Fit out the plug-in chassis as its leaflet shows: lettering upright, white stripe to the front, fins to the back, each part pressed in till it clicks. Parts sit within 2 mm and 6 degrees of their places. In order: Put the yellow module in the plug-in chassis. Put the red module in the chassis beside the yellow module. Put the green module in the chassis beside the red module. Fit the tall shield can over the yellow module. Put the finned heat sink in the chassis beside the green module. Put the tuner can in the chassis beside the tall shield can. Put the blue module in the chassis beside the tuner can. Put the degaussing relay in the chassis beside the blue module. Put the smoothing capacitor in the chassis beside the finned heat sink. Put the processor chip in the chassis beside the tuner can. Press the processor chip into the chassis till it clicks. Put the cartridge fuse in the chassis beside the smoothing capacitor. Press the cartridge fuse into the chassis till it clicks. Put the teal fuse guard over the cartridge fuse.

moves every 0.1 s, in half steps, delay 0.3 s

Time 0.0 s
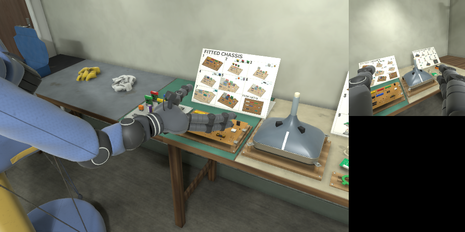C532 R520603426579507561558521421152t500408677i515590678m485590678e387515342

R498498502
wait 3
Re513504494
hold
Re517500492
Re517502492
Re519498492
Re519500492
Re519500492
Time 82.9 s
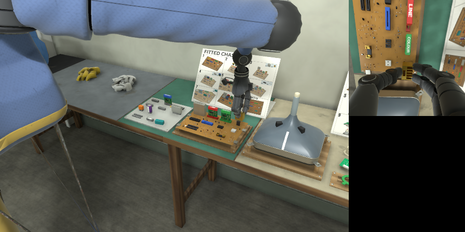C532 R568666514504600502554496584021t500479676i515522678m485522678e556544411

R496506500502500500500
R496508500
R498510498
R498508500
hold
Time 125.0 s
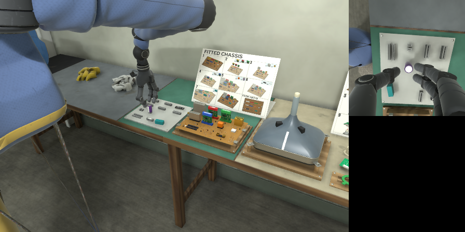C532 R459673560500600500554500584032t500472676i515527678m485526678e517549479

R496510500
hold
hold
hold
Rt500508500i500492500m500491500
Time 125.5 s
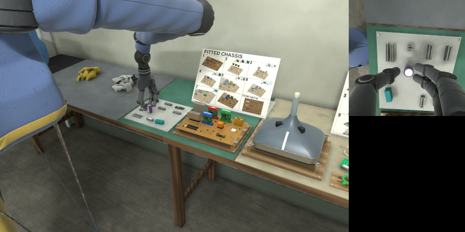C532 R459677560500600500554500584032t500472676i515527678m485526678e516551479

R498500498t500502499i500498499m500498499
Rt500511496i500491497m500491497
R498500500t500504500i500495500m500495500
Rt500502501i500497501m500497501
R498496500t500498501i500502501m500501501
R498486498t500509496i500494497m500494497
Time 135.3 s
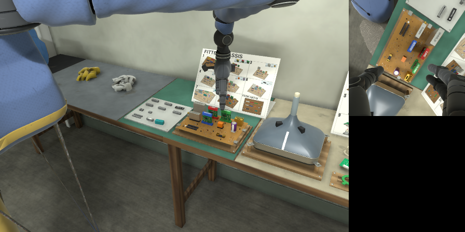C532 R543644518501600501502499600103t500432677i515558678m485558678e557518421

R419500584500448500500t500509500i500491490m500489487e459496599
R419508584500446498500t500509500i500495493m500495493
R419518584500446498500t500511495i500498495m500498495
R422536577500448500500t500512490
R430550572502448500500t500510491i500499498m500499498e445528587
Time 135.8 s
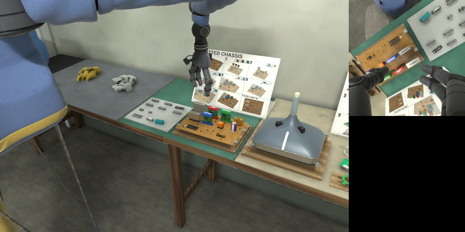C532 R523643540500600500455500589071t500446677i515539669m485539668e546515447

R435564566502446500500t500505502i500495498m500495498e441530585
R444576559502446500500t500497502i500500499m500500499
R453586548502448500500t500501495i500501500
R467588532502454500500t500504495i500499500m500499500
R480580518502460500500t500501495i500501500m500501500
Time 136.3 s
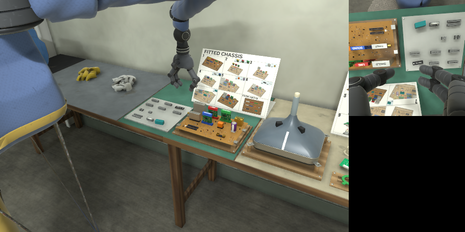C532 R504656559500600500418501557054t500460671i515536664m485536664e531521470

R493562505502474498500t500500497i500501500
R498544498502488498500e483526514
R498526498
R496514498
R498506500
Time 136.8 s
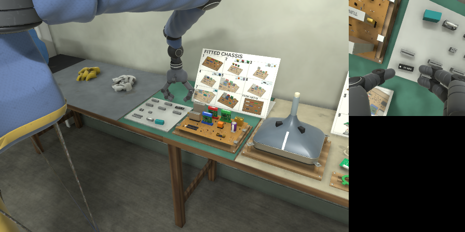C532 R499676566501600499403501526054t500461664i515537664m485537664e522532478

R498500500
hold
hold
hold
hold
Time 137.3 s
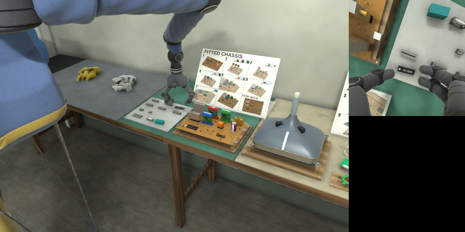C532 R499679566501600500403501525054t500461664i515537664m485537664e522533478

hold
R498502500
R500506500500500502500
R498516500
R500522500
R498524500
R498520498
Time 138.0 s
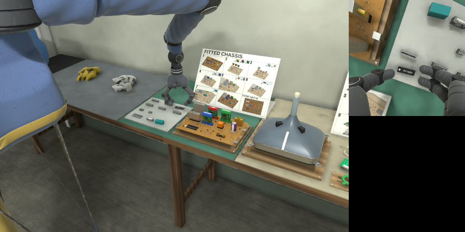C532 R499681566500600500403500525054t500461664i515537664m485537664e522535478

R496514498
R498508500
R498502500
hold
hold
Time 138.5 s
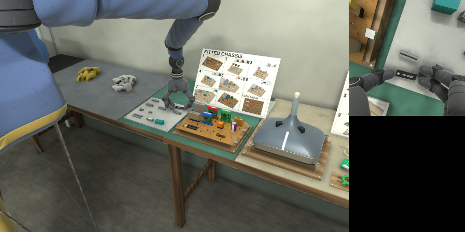C532 R499687566500600500403500525054t500461664i515537664m485537664e520538479

hold
R498500500t500508495i500495496m500495496
R498502500t500510495
R498504500
Ri500497499m500497499
R498500498t500493504m500499500
Rt500495503i500498499m500497499
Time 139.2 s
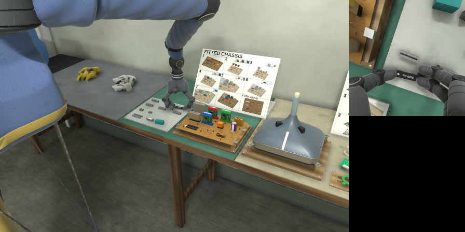C532 R499687566500600500403500525042t500469659i515533661m485533661e520539479

Rt500497502i500498499m500497499
Rm500497499
R496494500t500502498i500497500m500497500
R496488500
R498480500t500503497m500497499
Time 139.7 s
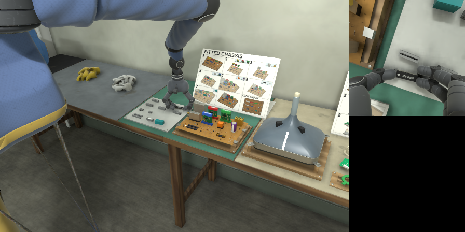C532 R499688566500600500403500525044t500464662i515531660m485531660e520539479

R500474498500496500500i500498499m500496498
R500464496500478500500t500503497i500498499m500495498
R499456492500458498500t500503498i500498499m500494498e503452508
R502452482500438498500e507438505
R507452471500424498500t500506499i500496500m500492498e512430497
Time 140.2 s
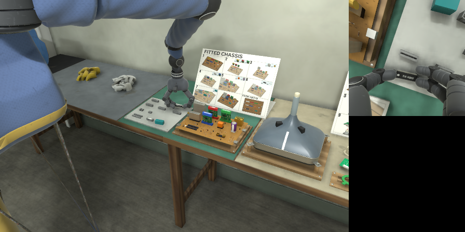C532 R499684566500600500403499523041t500465659i515528659m485531660e522535478

R511456458500420498500e521440486
R513464452498420500500m500491498e527460471
R514474446498420500500i500498500m500490497e532480466
R516480446498420498500m500489496
R514486444500420498500e534492460
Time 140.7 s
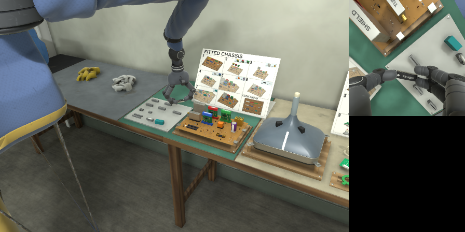C532 R501673559501600501408502462038t500467659i515524659m485531661e527519475

R514488446500420498500t500504499m500490496e539506451
R516496442498420498500i500501500m500491496
R516498442498420498500t500503499e536522448
R514496442498418498500m500492497e543540435
R515500440498420498500t500503499i500501501e541538433
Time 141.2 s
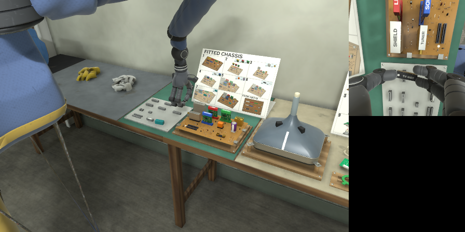C532 R506669543502600501464502407037t500467659i515522659m485531661e536514464

R516498444498420498500i500501500m500491496e529514450
R516500442498420498500t500505499i500499500m500490496e527512451
R514504444498420498500t500506498e526508449
R514512444498420498500i500498499e524520449
R512518450498420498500m500489495e518514462
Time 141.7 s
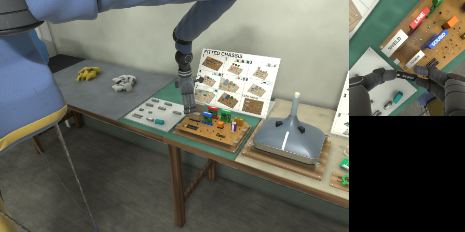C532 R510669529503600501529500404039t500466659i515524659m485531661e545519448

R511526456498424498500e514530464
R507532469498434498500t500505499i500501500m500490496e507534477
R504530479498450498500t500504499m500491497e503522490
R499522494500468498500m500490496e498512502
R498512498500486498500t500505498i500499500
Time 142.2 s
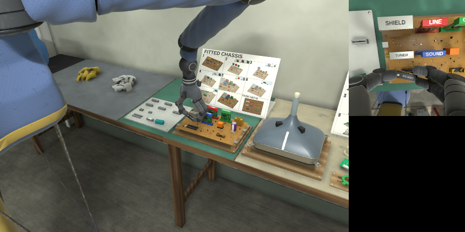C532 R514674516503600501584498446037t500466659i515522658m485531661e550524438

R498502500500496500500t500506498i500499500m500489495
hold
R498498500500500500500
R496498500
hold
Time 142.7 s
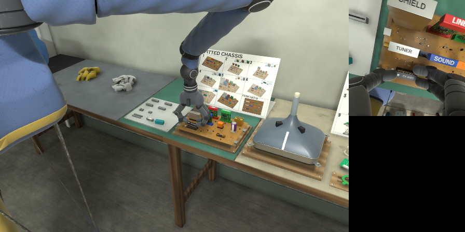C532 R515679515504600501593497464037t500466660i515522658m485531661e550525438

hold
hold
R494500501490498499500
R492504501482498498500e477522545
R492504503484498498500e483534528
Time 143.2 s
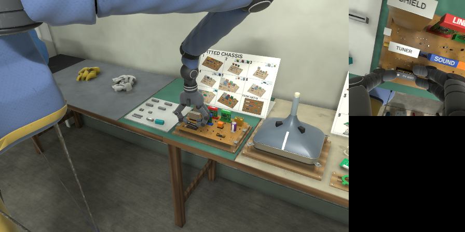C532 R515679515504600501593497464037t500466660i515522658m485531661e550526438

R496506498e494530505
R500506498e500520496
R500506498
R498508498
R496508500
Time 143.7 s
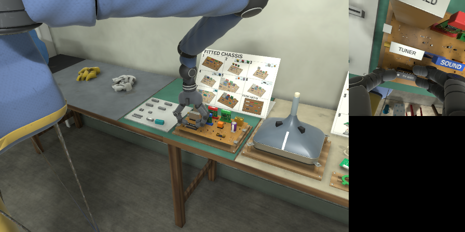C532 R514681515504600492594493466037t500466660i515522658m485530661e547530443

hold
Rt500504500i500501501m500490496
Rt500503500
hold
Rt500502500m500493497
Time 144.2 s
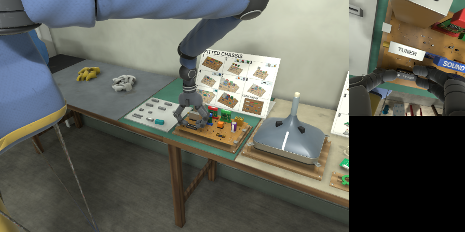C532 R514682515504600492594493466037t500467658i515522659m485531661e547532444

R498500498t500501500m500498499
R498498498t500499500m500501500
R498496498t500498500i500502500m500502500
Rt500496500i500504500m500504500
Rt500496502i500505500m500505502
Rt500494506i500513505m500505505
R498492500t500498503m500503504
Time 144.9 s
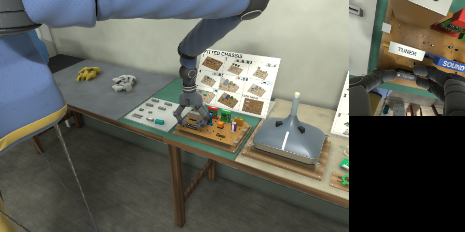C532 R514682515504600492594493466040t500465658i515523659m485533661e547531443

R498486500t500500501m500501502
R502476498
R509472493
R532478480
R549488470
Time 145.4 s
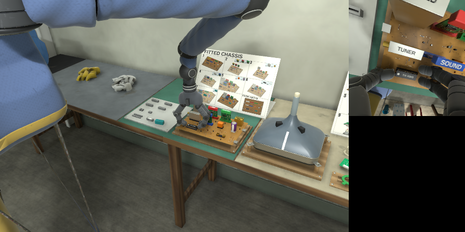C532 R514680514504600492594493466054t500461662i515536664m485538665e547530443

R540500477
R513510492
R498516500
R496520500
R498520500
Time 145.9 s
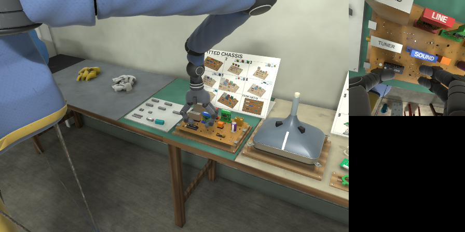C532 R522678510504600492594493466053t500462662i515537664m485538665e550528436

R500522498
R502520498
R502514498
R502500498t500498505
R502486498
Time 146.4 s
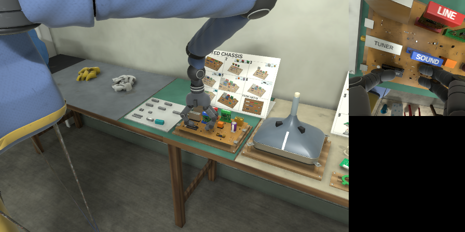C532 R522681510503600493594495467051t500464658i515537664m485538665e550530436

R502472498t500499503
R498462498t500499500
R496450498t500499501
R496452498
R496468500
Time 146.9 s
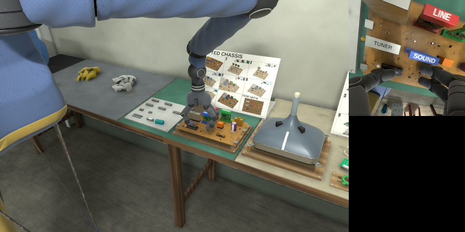C532 R523678510504600492594494466053t500462662i515537664m485538665e551527435

hold
R498498500
R498498500e498496504
hold
hold
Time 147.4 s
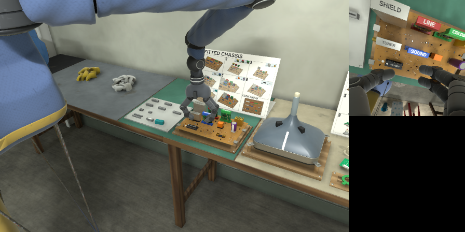C532 R522670510504600492594493466054t500461663i515537664m485538665e552523435

Ri500501501
Rt500493506i500508506m500506505
Rt500477514i500524514m500523513
Rt500463514i500537514m500537514
Rt500459508i500542508m500543508
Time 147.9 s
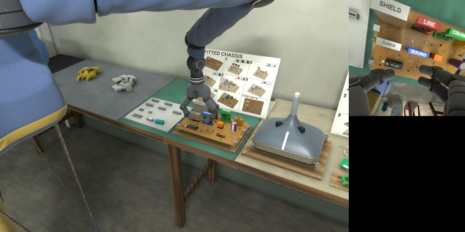C532 R522670510504600492594493466062t500457667i515542668m485542668e551522435

Ri500527502m500527502
Rt500487499i500514498m500514498
Rt500493498i500506498m500505498
hold
R496496500500504500500t500502499i500497500m500497500
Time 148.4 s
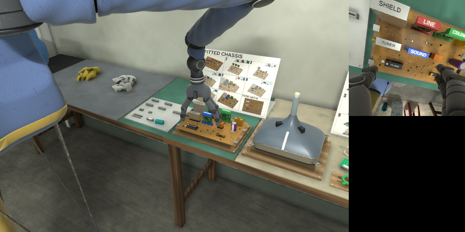C532 R522670510504600492594493466152t500412678i515587679m485587679e551522435

R494486501502520500500t500511499i500488500m500488500
R488476503504538502500t500512500i500488500m500488500
R475472511508560503500t500510499i500490499m500489499
R462476516509576505500t500507500i500489500m500489500
R456484521507584507500t500506500i500488500m500488500
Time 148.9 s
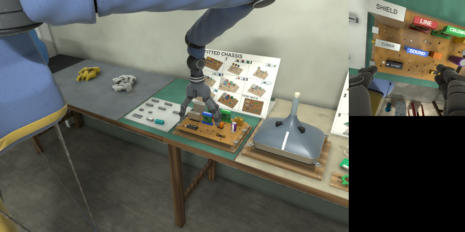C532 R522668510503600493588494453138t500419677i515579679m485579678e552522433

R453492526507586507500t500506500i500488500m500488500
R450498524505586509500t500507500i500489500m500488500e500540486
R450498524503586510500t500507500i500488500m500488500e500540484
R450498524503586512500t500508500i500488500m500488500e498542486
R450498522502586514500t500509500i500488500m500488500
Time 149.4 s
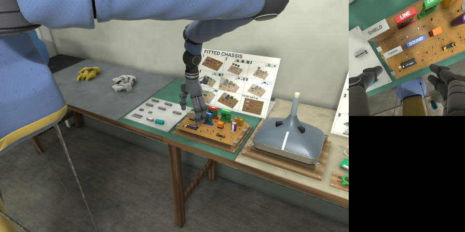C532 R510665516495600500533502406111t500429677i515563678m485562678e553531428

R452498524500586516500t500509500i500488500m500488500
R450498524498584516500t500509500i500488500m500488500
R450498524496584517500t500509500i500488500m500488500
R450498524496584519500t500509500i500488500m500488500e494542487
R450498522494584521500t500511500i500488500m500488500
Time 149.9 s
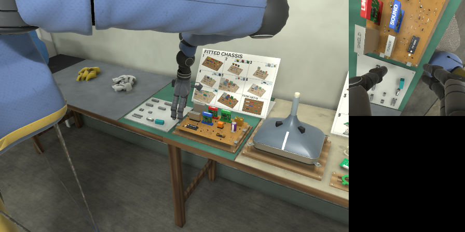C532 R498665522486599508457501410080t500442677i515545678m485544678e553542424

R450498522492584521500t500512500i500488500m500488500
R450498524491584523500t500512500i500489500m500490500
R450498524491582525500t500512500i500495500m500495500
R452498524489582525500t500513500i500496500m500497500e488546487
R452500524487582528500t500513500
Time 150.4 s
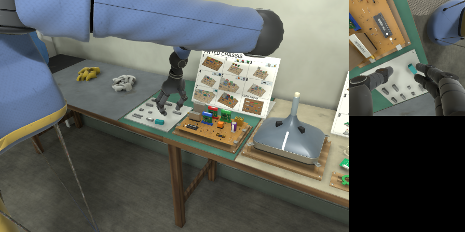C532 R486665528478596516407484466047t500458677i515528678m485527678e550554422

R450498524485580528500t500503499i500495499m500496499
R450500522483580530500t500509496i500491497m500491497
R450500524483580530500t500504499i500498499m500498499
R452504524482578532500t500510498i500496499m500496499e481552488
R452508522480578535500t500511497i500494498m500495498e479552488
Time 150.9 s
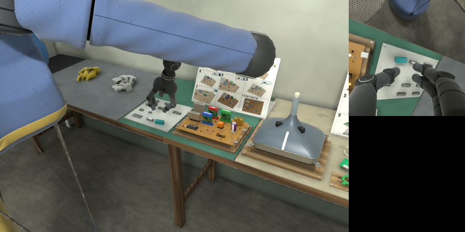C532 R473665535469592524416462539027t500472676i515521677m485521677e546567420

R456516521480576535500t500498502i500504502m500504502
R464530516478576535500i500506502
R473538511478570535500
R485542506486544522500t500497501
R494538501497518508500m500501500
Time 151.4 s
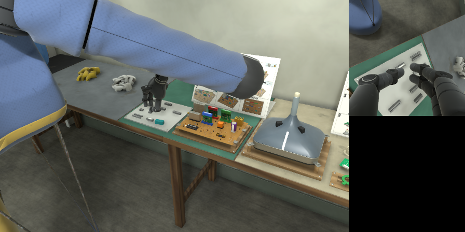C532 R462669541462587531475458587020t500478676i515520678m485521677e540582417

R498526500
R498516498
hold
hold
R498498500
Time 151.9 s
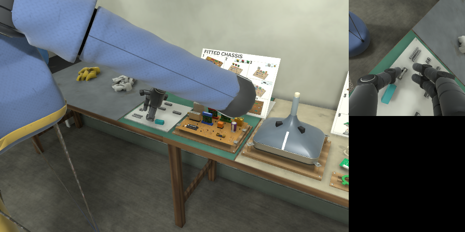C532 R460678541459585534498462593026t500475677i515523678m485523678e536590414

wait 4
R498506498t500505500i500495500m500495500
R498516498498500500500
R498522498t500505500i500495500m500495500
R498520500t500503499i500498499m500498499e498502502
R498514498t500508497i500494498m500494498
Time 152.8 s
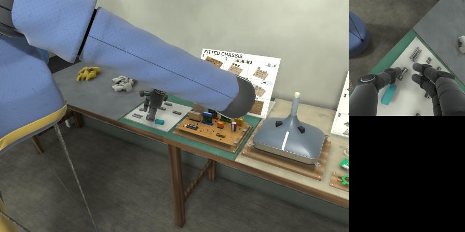C532 R460679541459585534498462593022t500477677i515521678m485522678e535591414

R500506500t500503499i500498499m500498499
R498504500t500504499i500496499m500496499
R498500500t500505499i500495499m500495499
Rt500495502i500502501m500501501
hold
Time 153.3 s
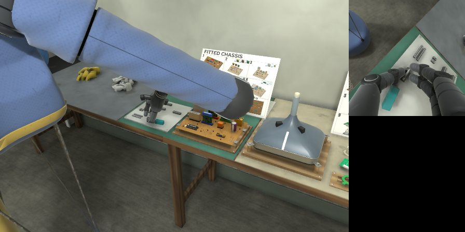C532 R460683541459585533498463593008t500485675i515515677m485516677e535591414

Rt500499503i500500502m500499502
R498502498t500501502i500497501m500497501
R498506498t500502501i500496500m500495500
R498508500t500504501i500495500m500494500
Rt500503501i500495500m500494500
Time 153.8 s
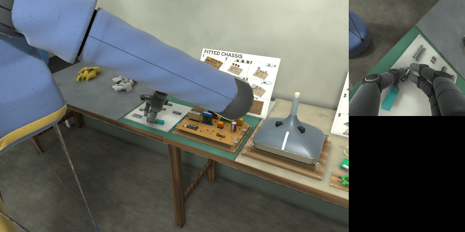C532 R460683541459585533498463593004t500487676i515514678m485514678e535591414

R498506502i500495500m500500499
Rt500499500i500499499m500497498
Rt500502499i500498498m500494497
Rt500504497i500496497m500490496
Ri500495498
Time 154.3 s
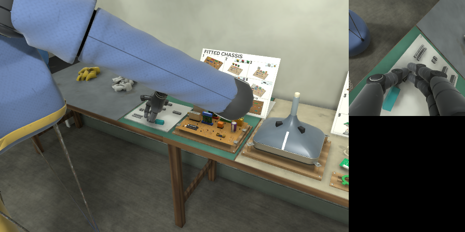C532 R460684541459585533498463593000t500493676i515509678m485512678e534592414

R498502500t500505498m500491497
R498500500
R498496500
R498492500
R498486500
R500480500t500504498i500498499m500493497
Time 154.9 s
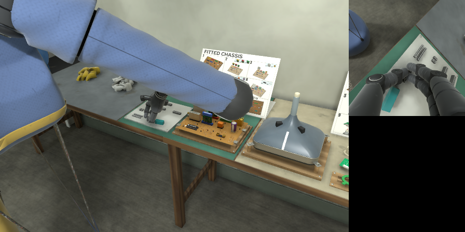C532 R460684541459585533498463593000t500493675i515508677m485510678e534592414

R498478500t500502500m500495499
Rt500501500i500501500m500496499
R496494498
hold
Ri500499500m500495498
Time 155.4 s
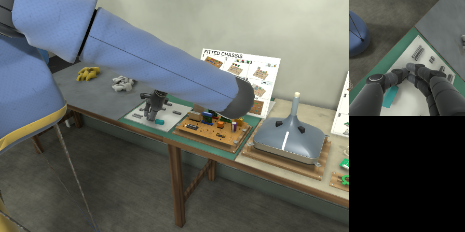C532 R461680541459585533498463593000t500492676i515507677m485510679e535590414

hold
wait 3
R500486500
R504474498
R517464490
R530460480
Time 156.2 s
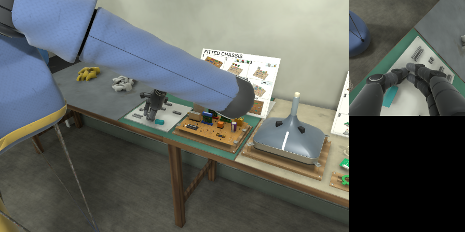C532 R460680541459585533498463593000t500492676i515507677m485510679e535590414

R552462466
R573472453e534462444
R589484448t500504499
R592492445t500505498i500498499m500494497
R592498443t500504499i500499500m500495498
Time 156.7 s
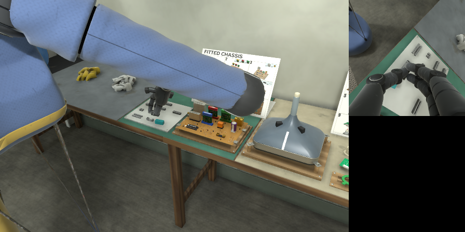C532 R472671534460585533498463593000t500492676i515507677m485510679e542583405

R592498445t500502499
R592498445e519468439
R592498443e519464441
R594498443
R594500443
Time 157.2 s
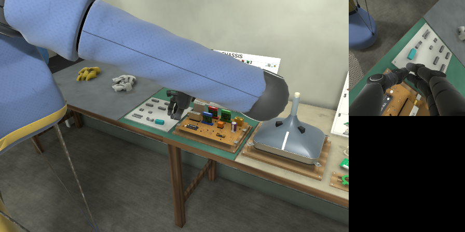C532 R497670520459585533498463593000t500492676i515507677m485510679e548576387

R594498443
R594496443
R592496445
R590498445e508470467
R581500451
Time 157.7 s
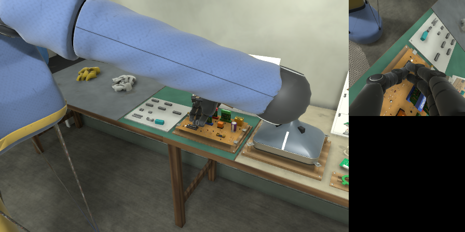C532 R522670505459585534498462593000t500492676i515507677m485510679e551568372

R568502460
R543512473
R524518483
R509518493
R502512498
